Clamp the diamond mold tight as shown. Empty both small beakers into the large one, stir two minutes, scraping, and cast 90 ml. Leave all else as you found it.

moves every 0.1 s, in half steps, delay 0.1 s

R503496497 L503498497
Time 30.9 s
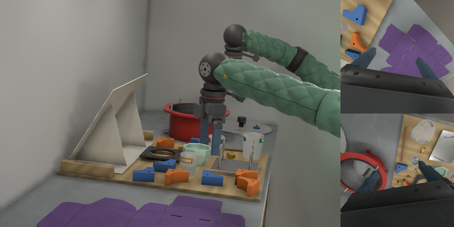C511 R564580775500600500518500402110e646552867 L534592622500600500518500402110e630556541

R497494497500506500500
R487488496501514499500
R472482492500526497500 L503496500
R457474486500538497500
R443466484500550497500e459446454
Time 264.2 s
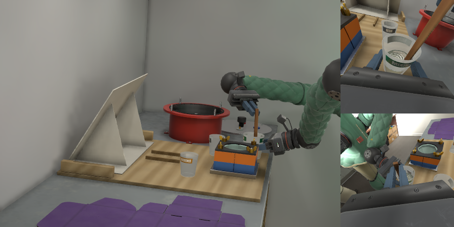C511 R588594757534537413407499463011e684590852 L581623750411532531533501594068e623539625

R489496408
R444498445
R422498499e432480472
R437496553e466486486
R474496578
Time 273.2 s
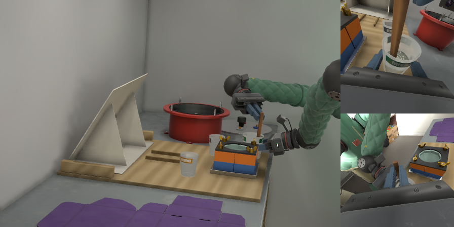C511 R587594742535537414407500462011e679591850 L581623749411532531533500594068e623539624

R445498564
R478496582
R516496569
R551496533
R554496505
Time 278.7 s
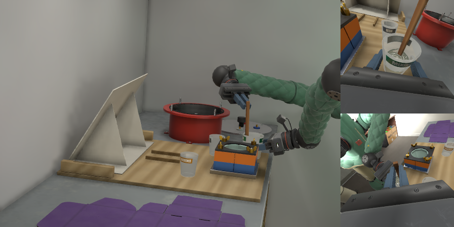C511 R579588758534537413407499463011e675590849 L581623750411532531533500594068e623538625

R576498474
R560500439
R523500414
R488500412
R450500445
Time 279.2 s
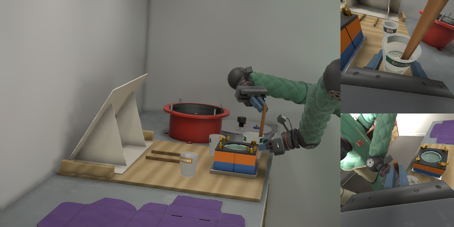C511 R591588747534537414407499463011e684591852 L581623749411532531533500594068e623539624

R426500489
R430500537e455498481 Le499510507
R454500570
R495498582
R532502573
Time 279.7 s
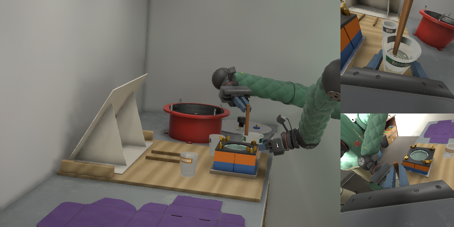C511 R577589752534537414407500463011e672591848 L581623750411532531533500594068e623539625

R561502538
R576502494
R566502450
R540500425
R499502415
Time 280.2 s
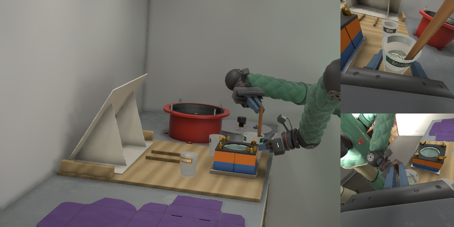C511 R591590753534537414407499463011e685591853 L581623749411532531533500594068e623539624

R465504427
R437504469
R429502518
R447500560
R477500575e503496500 Le497510506
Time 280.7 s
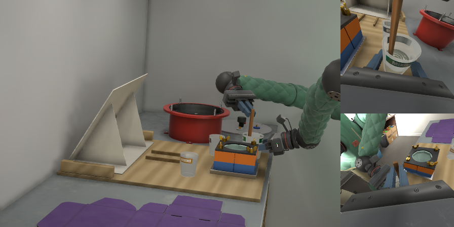C511 R579592746535537414407500463011e673592848 L581623750411532531533500594068e623539625

R518498573
R550498555
R568502513
R570502474
R549500436
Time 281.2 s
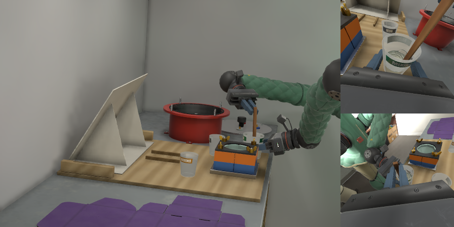C511 R587593758534537414407499463011e683591852 L581623750411532531533501594068e624539625

R519500418
R481500425
R449500450
R432498498
R434498539
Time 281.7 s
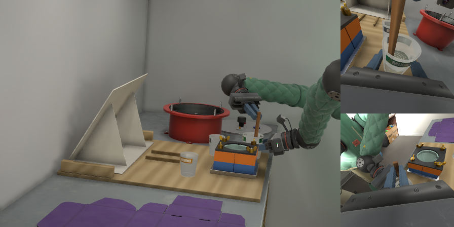C511 R584594743535537414407500463011e677592850 L581623749411532531533500594068e623539625

R462498570
R498498574
R537496551
R558496518
R545496500
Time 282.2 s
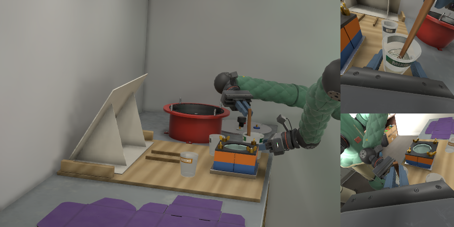C511 R582594757534537414407499463011e678592850 L581623750411532531533500594068e623539625

hold
R503498497
hold
hold
hold
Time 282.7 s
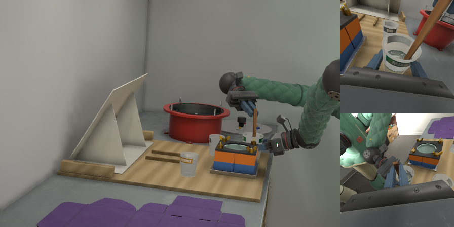C511 R585594757534537414407500463011e682592852 L581623749411532531533500594068e623539625

R504496499
R506496500
hold
hold
hold
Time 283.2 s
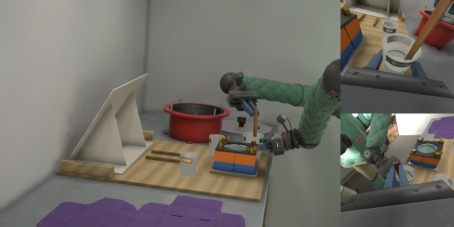C511 R586594757534537414407500463011e683592852 L581623750411532531533500594068e623539625

hold
hold
R504496496
R520496486
R531496469
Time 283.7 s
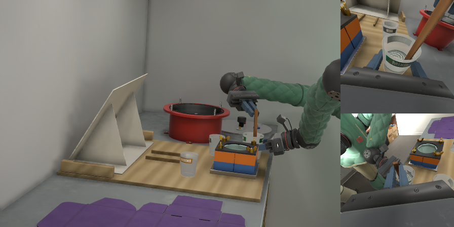C511 R586594757534537414407500463011e683592852 L581623750411532531533500594068e623539625

R516498443
R488498424
R464498434
R456498462
R466498503
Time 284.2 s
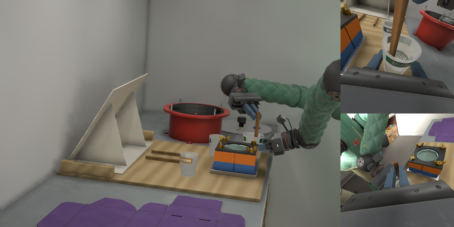C511 R584594743535537414407500463011e677592850 L581623749411533531533500594068e623539624

R485498536
R509496559
R529496568
R539496555501500501500
R540496531
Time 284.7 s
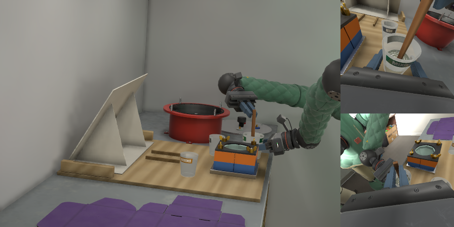C511 R585594755534537414407499463011e679592851 L581623750411532531533500594068e623539625

R527498498
R508498472
R485498449
R467496439
R454496452
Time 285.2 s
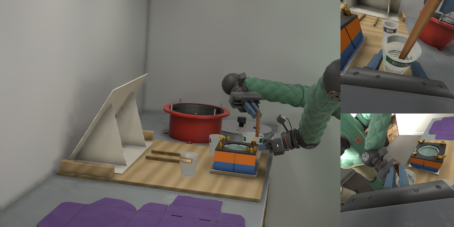C511 R586594750535537414407500463011e682592851 L581623749411532531533500594068e623539624

R455498475
R473498504
R496498527
R526496539
R550496541
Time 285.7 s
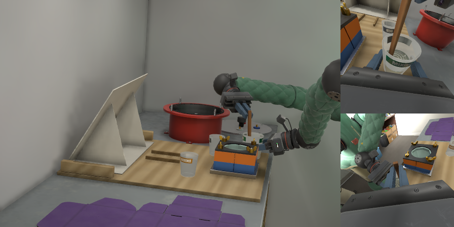C511 R579595750534537414407500463011e673593848 L581623750411532531533500594068e623539625

R561496529
R557496511
R534496488
R508498474
R476500465
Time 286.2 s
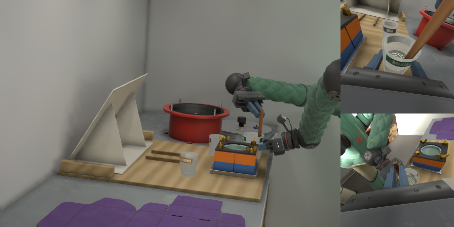C511 R591594753534537414407499463011e686592853 L581623749411532531533500594068e623539624

R452500469
R438498484
R439498499
R465498513
R496498521
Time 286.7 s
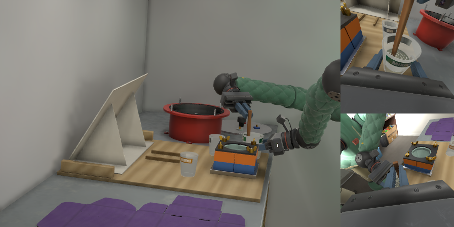C511 R578594750535537414407500462011e673594848 L581623750411532531533500594068e623539625

R531496520
R558496512
R569496498
R565496482
R542498471
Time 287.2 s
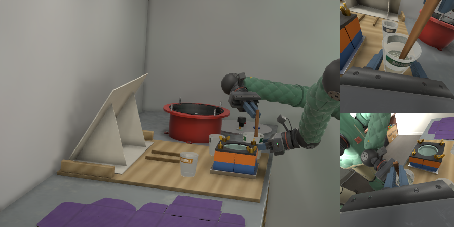C511 R588594752534537414407499463011e682593851 L581623750411532531533501594068e623539625

R511498472
R474498483
R443498501
R432498518
R439498527
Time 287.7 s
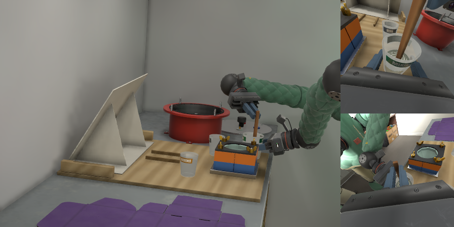C511 R584594749535537414407500462011e679593851 L581623749411532531533500594068e623539625

R465498530
R493496524
R528496508
R555496490
R566496467
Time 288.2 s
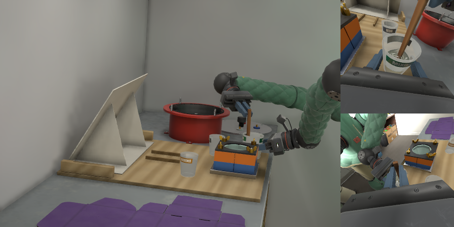C511 R581595754534537414407499463011e676594849 L581623750411532531533500594068e623539625

R563496450
R539498449
R514498460
R477498495
R452496526
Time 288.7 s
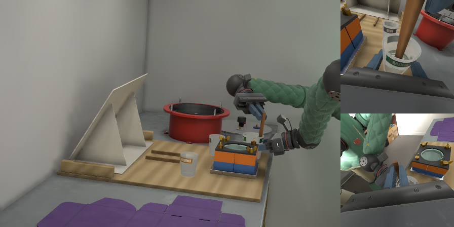C511 R590594744534538414407499463011e681593851 L581623749411532531533500594068e623539625

R442496550
R451498556
R471498550
R495498534
R524496504
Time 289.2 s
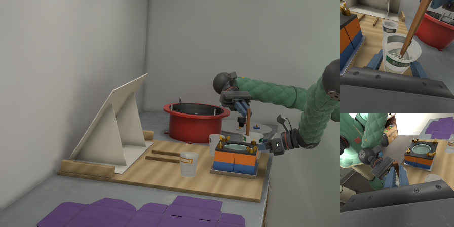C511 R579595757535537414407500463011e676594849 L581623750411532531533500594068e623539625

R545496471
R550496440
R545496426
R529498430
R508498452
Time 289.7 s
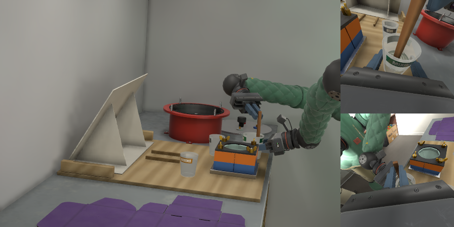C511 R589594746534538414407499463011e680594851 L581623749411532531533500594068e623539625

R482498496
R465498539
R462498570
R471498575
R491498564
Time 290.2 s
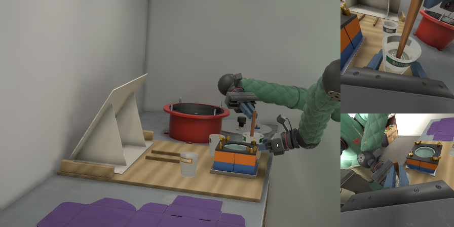C511 R582595752534537414407499463011e677595850 L581623750411532531533500594068e623539625

R509498540
R521496501
R528496466
R526496433
R519496418
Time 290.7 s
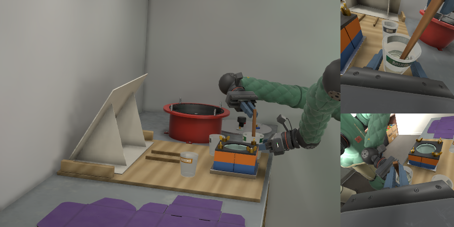C511 R585595754534538414407499463011e681594851 L581623749411532531533500594068e623539625

R505496424
R491498449
R476498496
R466498540
R471498572
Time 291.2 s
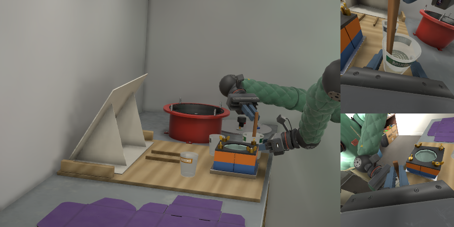C511 R583595744535537414407500463011e674596849 L581623750411532531533500594068e623539625

R488498581
R518496556
R541496524
R535496501
R517496497
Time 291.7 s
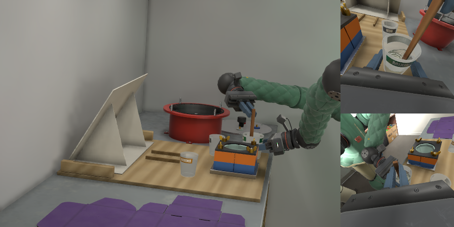C511 R585595757534537414407499463011e680594851 L581623750411532531533500594068e623539625

hold
hold
R503496500
hold
R507496496
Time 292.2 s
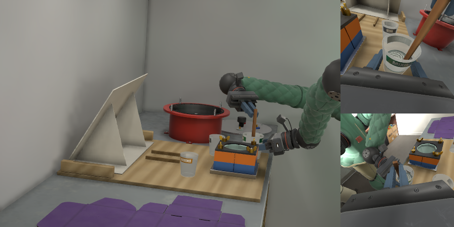C511 R585595757534537414407499463011e682594852 L581623750411532531533500594068e623539625

R528496480
R548496460
R529496433
R488496421
R440498452
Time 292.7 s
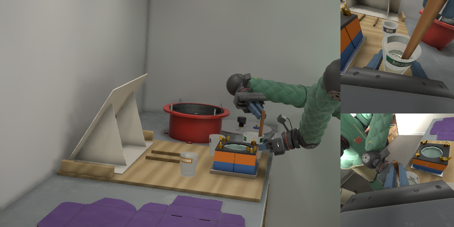C511 R591594747534538414407499463011e684593852 L581623749411532531533501594068e623539625

R418500506
R438496560
R482496584
R535496573
R572494537
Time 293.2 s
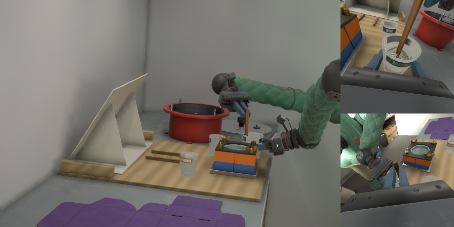C511 R578595756534537414407499463011e674597849 L581623750411532531533500594068e623539625

R579496485
R560496439
R515498414
R470498420e428522477
R433498465e419522471
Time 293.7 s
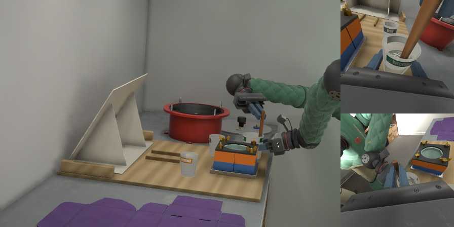C511 R590595746534538414407499463011e683594852 L581623749411532531533500594068e623539624

R422496522
R453496568
R495496585
R544496566
R577496525
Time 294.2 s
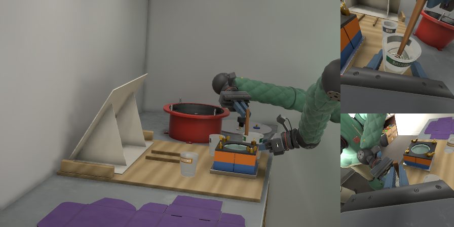C511 R579595757534537414407499463011e675596849 L581623750411532531533500594068e623539625

R577494470
R553494429
R502498415
R457500430
R428500479
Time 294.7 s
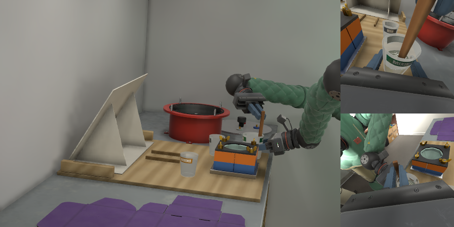C511 R589594745535538414407499462011e682594851 L581623749411532531533500594068e623539624

R425496533e443514478
R464496574
R508496586
R556496557
R581494512
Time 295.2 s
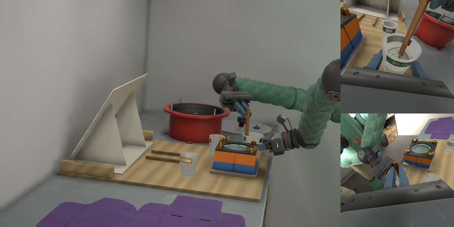C511 R580595758534537413407499463011e676596849 L581623750411532531533500594068e623539625

R573496457
R542496420
R489498417
R446498441
R425498494
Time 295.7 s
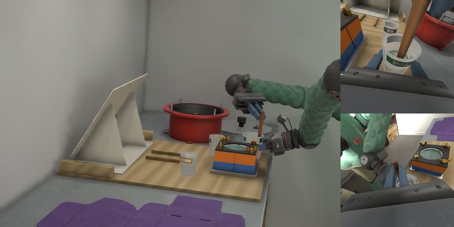C511 R588595745535538414407499462011e681594851 L581623749411532531533500594068e623539624

R431496544
R472496579
R521496585
R563494547
R585494499
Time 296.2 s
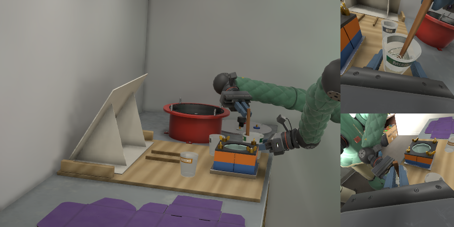C511 R581595759534537413407499463011e677596850 L581623750411532531533500594068e623539625

R566496444
R530498415
R478498420e433522479
R436498451e416524471
R425496508
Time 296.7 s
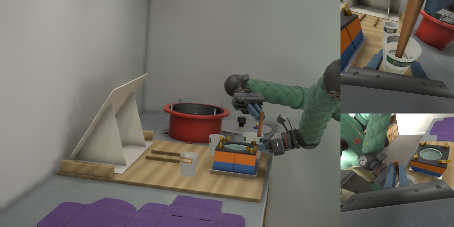C511 R587595744535538414407500462011e680595851 L581623749411532531533500594068e623539624

R440496556
R487496582
R533496577
R568494536
R582496485
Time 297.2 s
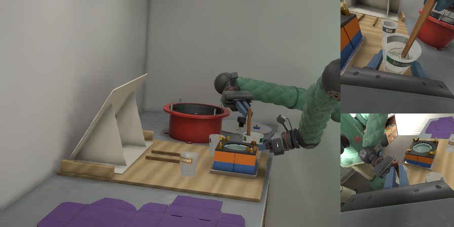C511 R582595759534537413407499463011e678595850 L581623750411532531533501594068e623539625

R559496434
R519496409
R465498427
R430500465
R428498522
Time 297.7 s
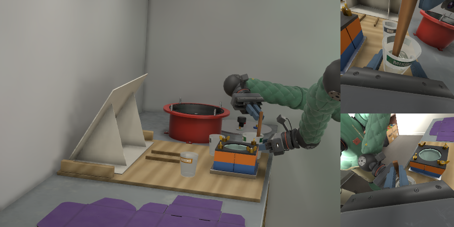C511 R586595744535538414407500462011e679595850 L581623749411532531533500594068e623539624

R451496564e477504492
R497496583
R543494570
R575496526
R580496472
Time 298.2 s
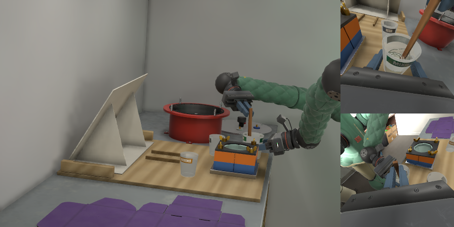C511 R583595759534537413407499463011e679595851 L581623750411532531533501594068e623539625

R549496427
R506496408
R457498433
R423498478
R428498533
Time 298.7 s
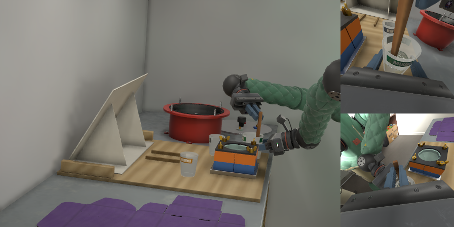C511 R585595744535538414407500462011e678595850 L581623749411532531533500594067e623539624

R460496573
R511496581
R554494562
R578494509
R575496458
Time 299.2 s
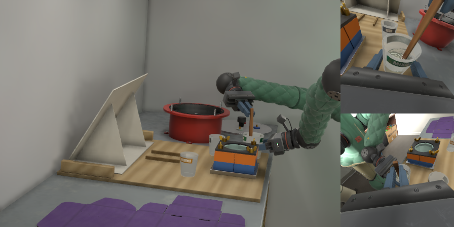C511 R584595759534537413407499463011e680595851 L581623750411532531533501594067e623539625

R539498420
R495498408
R449498441e419524474
R421498492
R435496549
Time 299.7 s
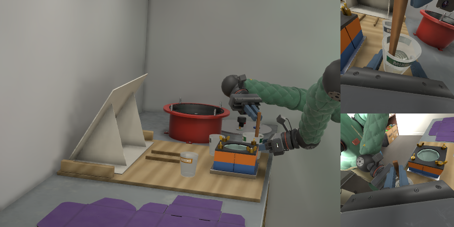C511 R584595744535537414407500462011e676596850 L581623749411532531533500594068e623539625

R470496577
R522494566
R558494535
R554496511
hold
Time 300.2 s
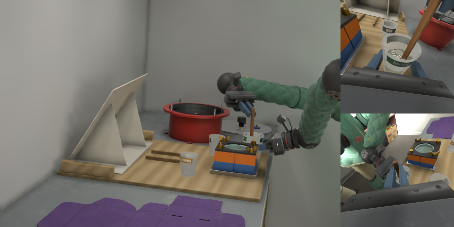C511 R585595757534537414407499463011e680595851 L581623750411532531533501594067e623538625

hold
hold
hold
hold
R506494497
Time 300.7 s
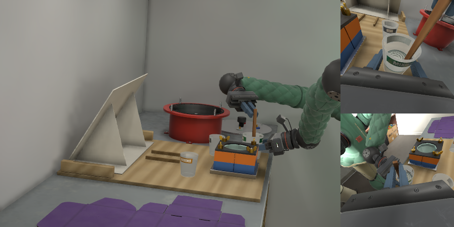C511 R585595757534537414407499463011e682594852 L581623750411532531533500594067e623539625

hold
hold
R521496487
R546496473
R543496447
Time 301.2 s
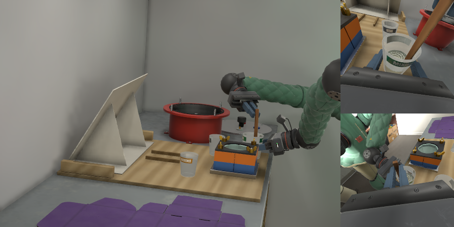C511 R588595756534537414407499463011e683594852 L581623750411532531533500594067e623539625

R516494423499500499500
R472496431
R437496464
R429496509
R441494549e463506486
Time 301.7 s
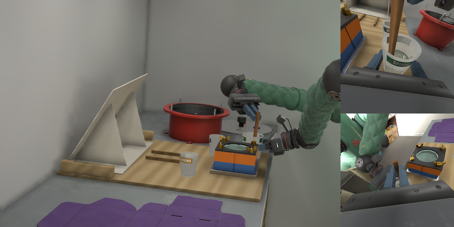C511 R583595743535536414407500462011e676596849 L581623749411532531533500594067e623539625

R475490574
R511490578
R544492555
R569492518
R572492475
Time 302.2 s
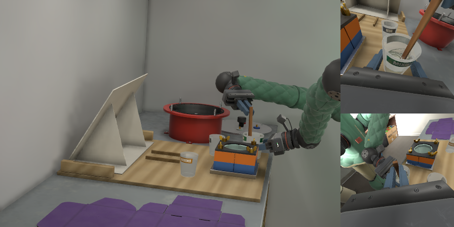C511 R583593759534536413407499463011e679595851 L581623750411532531533501594067e624539625

R556494443
R522494421
R489492414
R454492444
R431492491
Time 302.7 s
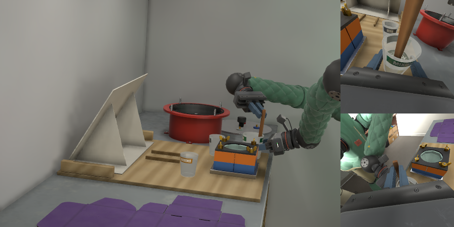C511 R589592743535537414407500462011e680594851 L581623749411532531533500594067e623539624

R432490537
R454490567
R495490576
R532490573
R561490538
